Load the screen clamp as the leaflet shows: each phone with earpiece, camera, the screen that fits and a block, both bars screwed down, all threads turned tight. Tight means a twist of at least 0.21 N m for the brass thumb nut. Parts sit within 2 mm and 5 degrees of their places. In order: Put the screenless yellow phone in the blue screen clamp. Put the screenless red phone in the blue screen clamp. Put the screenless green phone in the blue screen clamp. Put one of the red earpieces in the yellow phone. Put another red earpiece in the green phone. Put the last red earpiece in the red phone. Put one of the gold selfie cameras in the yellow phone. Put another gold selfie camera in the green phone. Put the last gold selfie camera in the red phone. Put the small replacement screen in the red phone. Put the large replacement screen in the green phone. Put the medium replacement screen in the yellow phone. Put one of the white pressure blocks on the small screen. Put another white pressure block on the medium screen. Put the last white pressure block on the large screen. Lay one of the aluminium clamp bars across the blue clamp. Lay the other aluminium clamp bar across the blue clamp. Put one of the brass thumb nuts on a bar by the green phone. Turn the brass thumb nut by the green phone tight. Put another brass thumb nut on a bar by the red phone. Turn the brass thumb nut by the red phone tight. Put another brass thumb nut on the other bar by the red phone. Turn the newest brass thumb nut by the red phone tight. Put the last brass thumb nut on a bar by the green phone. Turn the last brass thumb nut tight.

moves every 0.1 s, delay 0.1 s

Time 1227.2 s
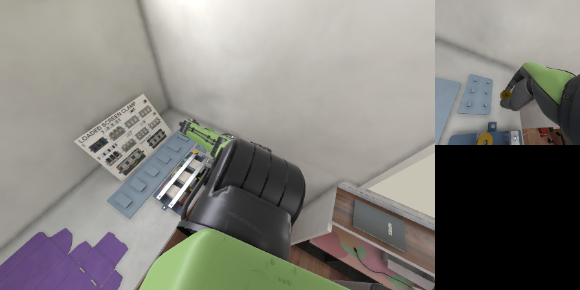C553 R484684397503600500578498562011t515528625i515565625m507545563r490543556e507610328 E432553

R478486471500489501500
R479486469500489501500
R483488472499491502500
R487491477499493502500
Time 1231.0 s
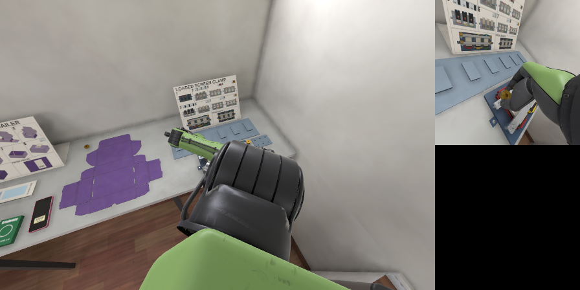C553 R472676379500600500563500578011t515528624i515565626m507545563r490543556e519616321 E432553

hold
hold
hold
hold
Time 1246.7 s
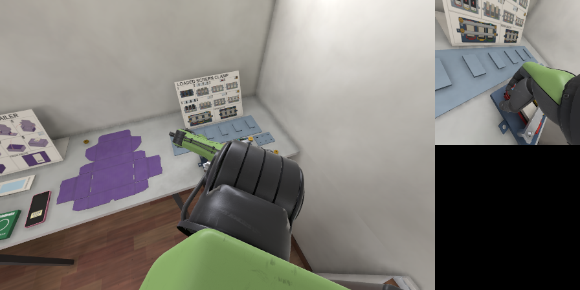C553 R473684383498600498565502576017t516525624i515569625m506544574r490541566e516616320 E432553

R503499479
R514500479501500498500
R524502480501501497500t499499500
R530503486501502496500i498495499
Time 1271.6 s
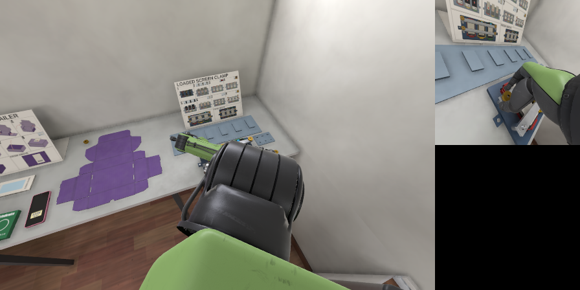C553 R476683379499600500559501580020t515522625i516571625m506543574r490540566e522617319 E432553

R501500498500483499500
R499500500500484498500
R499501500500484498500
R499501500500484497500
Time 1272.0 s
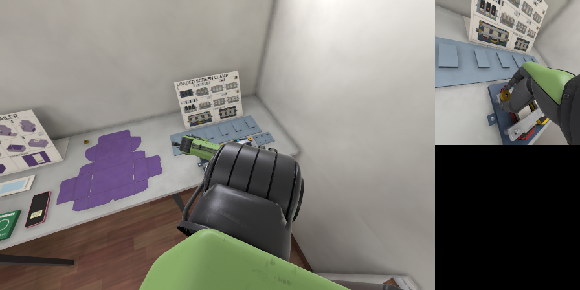C553 R476683378501600500539499592020t515522625i516571625m506543574r490540566e528616318 E432553

R499500499500485497500
R499499499500490498500
R500500499
hold
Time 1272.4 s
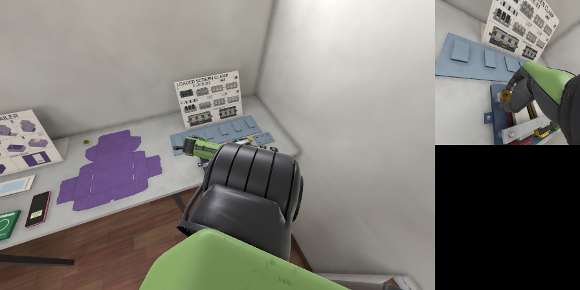C553 R476683378505600500522498598020t515522625i516571625m506543574r490540566e532615318 E432553

hold
hold
R500500500t500505500i500497500
Rt500506500i500496500
Rt500506500i500496500
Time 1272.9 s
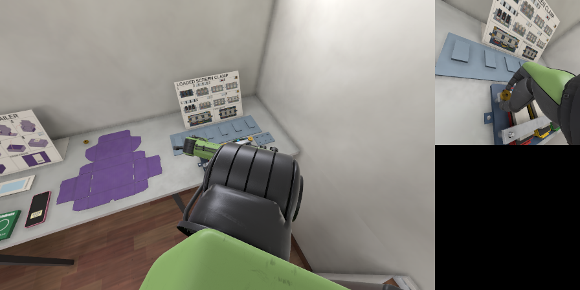C553 R476683378505600500522498598017t515525625i516570625m506543574r490540566e532615318 E432553

Rt500505500i500496500
Rt500500499i500496500
Ri500495500
Rt500510498i500493498
Rt502524493i503480493m500500497r500500497
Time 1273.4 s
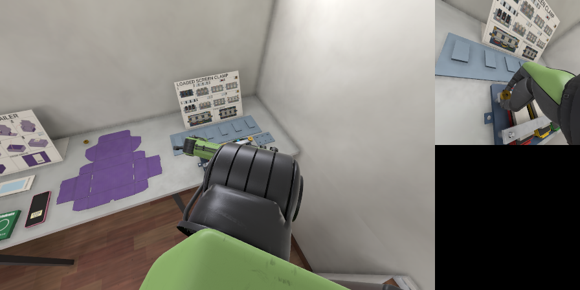C553 R476683378505600500522498598012t515527624i515566626m506543574r490540566e532615318 E432553

Rt504536485i505469485
Rt505538483i506467484m500500497r500500497
Ri505466484m500500497r500500497
Rm500500497
Rm500500497r500500497
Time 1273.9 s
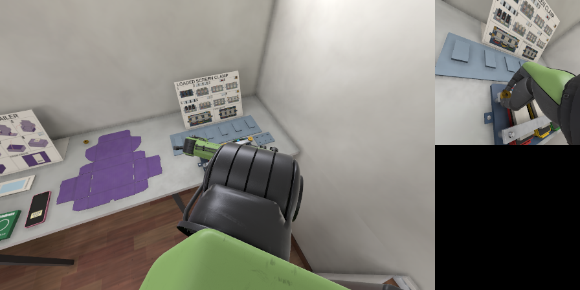C553 R476683378505600500522499598009t515530624i516564625m506543570r490540562e532615318 E432553

Rm500500497r500501497
hold
Rm500500497r500501498
hold
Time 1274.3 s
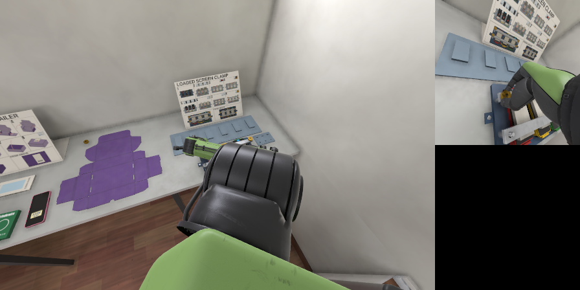C553 R476683378505600500522499598009t515530624i516564625m507543566r490541558e532615318 E432553

Rm500501498r500501498
hold
R500500500500501500500
R501500500500504501500m500501499r500501499
R501500500500508502500
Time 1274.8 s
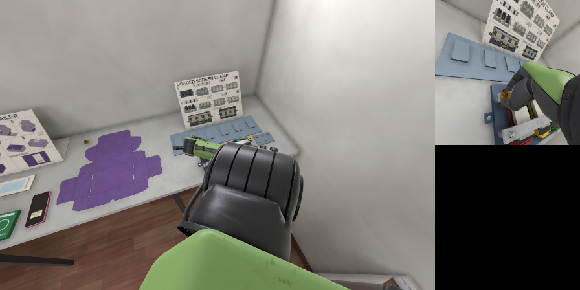C553 R476683378505600500523499597009t514530624i516564625m507544564r490542556e532615318 E432553

R501500500500509502500
R502500499500510502500
R502500499500510501500
R503500499500510501500t509537483
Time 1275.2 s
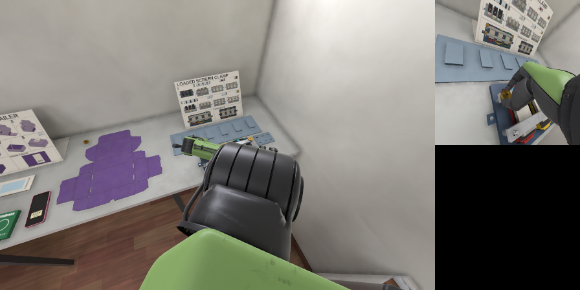C553 R476683378501600500535499594009t512531624i516564625m507545563r490543555e530615318 E432553

R503500498500510501500
R503500498500510501500
R503500498500511500500
R503500498500511500500
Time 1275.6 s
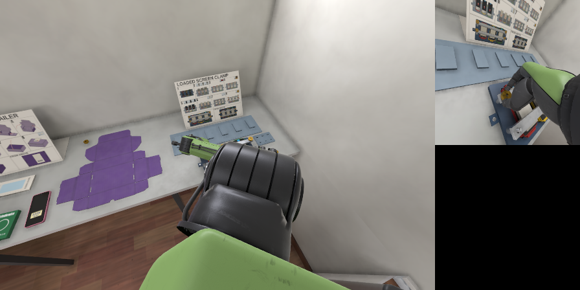C553 R477683378499600500547500588009t510531624i517564625m507545563r490543555e528616318 E432553

R503500497500511500500t513537482
R503500497500511500500
R503500497499511499500
R503500497499510499500t516537482
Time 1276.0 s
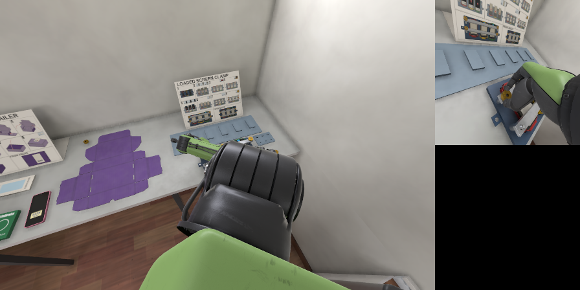C553 R477683378498600501559501581009t508531624i518564625m507545563r490543555e525617318 E432553

R503500497499507499500
hold
Rt518538482
hold
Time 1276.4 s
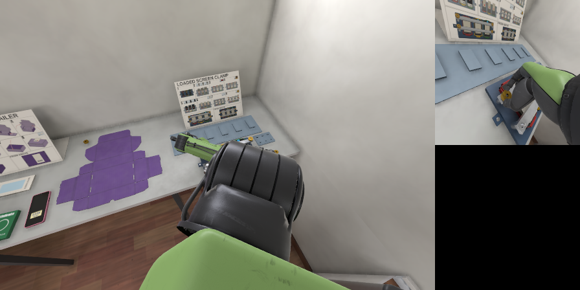C553 R477683378499600500564501577009t508531624i518564625m507545563r490543555e522617318 E432553

R503500497500502499500
R504499496500505499500t519538481
R504499496500509499500
R504499496500511499500
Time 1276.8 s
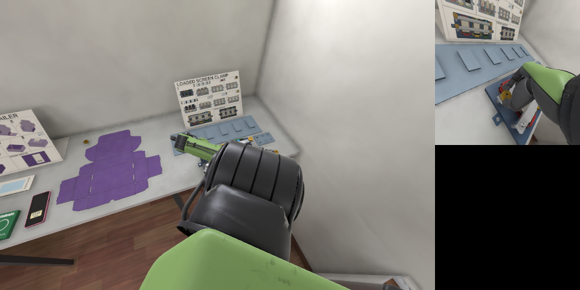C553 R477683378499600500567500575009t510530624i518564625m507545563r490543555e522617318 E432553

R503499496500512499500
R503499496500512499500t519539481
R505500495500511499500t500535483i504467483
R504500492500507499500t492517491i504470484
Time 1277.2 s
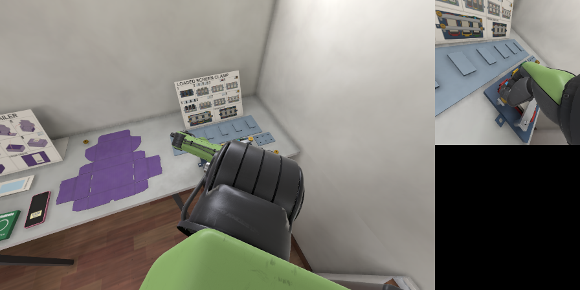C553 R478683378499600501577500564000t528558613i518558624m507545563r490543555e518617318 E432553

Rt492501500i504476486
Ri504477488
hold
R498498489
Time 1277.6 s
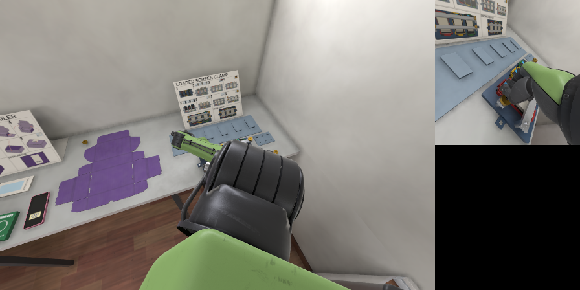C553 R477683378499600501579500561000t527559612i517556623m507545563r490543555e516617317 E432553

R499498489i504476487
Rt492502500m500500499
Rt491495504i502483492m500501497r500501498
R500497496501500500500t491488506i501491497
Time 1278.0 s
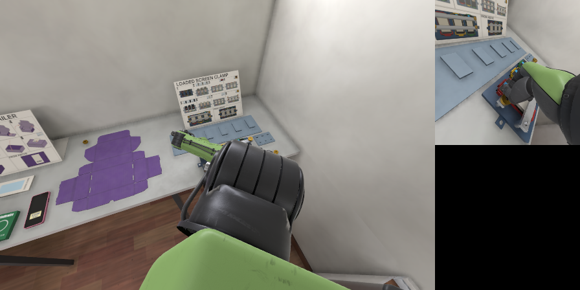C553 R477683378499600501579500561000t526560613i517556623m507545562r490543555e516617318 E432553

Rt491480508i500499500m500501497r500501498
Rt490475509i498508503m500500499
Rm500499503r500499502
Rt493486506i499501501m500498506r500499504
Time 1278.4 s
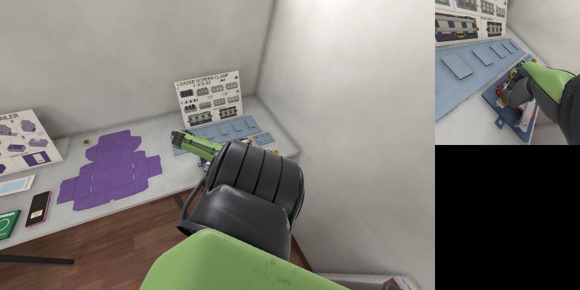C553 R478682380499600502579499561000t521547618i515561625m507546559r490544553e516617320 E432553

R500502499t497501501i501488496m500498506r500498505
R500499499t499515495i504474489e499496499
R499501500500500500500t500520491i505472486m500500501r500500501e500500500
R499501501t500518492i500478488m500501499r500501499
